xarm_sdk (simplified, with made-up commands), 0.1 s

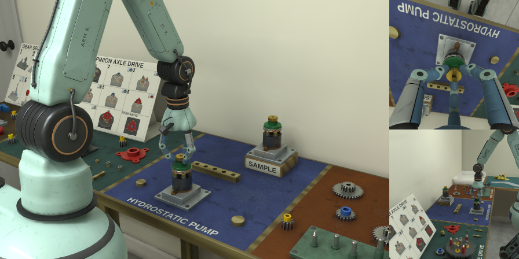R 334 -35 128, 1 0 -100, 28 96 0, 24, tips 0 -20 147, 17 10 146, -17 10 146. Base. Camera -508 -736 657, 73 57 -38, 60 -80 -3
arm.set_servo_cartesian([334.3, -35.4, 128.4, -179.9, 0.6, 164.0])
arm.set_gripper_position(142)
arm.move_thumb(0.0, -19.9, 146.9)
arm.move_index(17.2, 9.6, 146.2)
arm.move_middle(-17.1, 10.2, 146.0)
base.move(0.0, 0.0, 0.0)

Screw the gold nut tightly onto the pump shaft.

arm.set_servo_cartesian([334.3, -35.3, 128.4, -180.3, 0.3, 138.5])
arm.set_gripper_position(53)
arm.move_thumb(0.0, -5.7, 140.8)
arm.move_index(1.7, 0.2, 138.3)
arm.move_middle(-2.9, 0.9, 138.2)
base.move(-0.1, -0.1, 0.0)
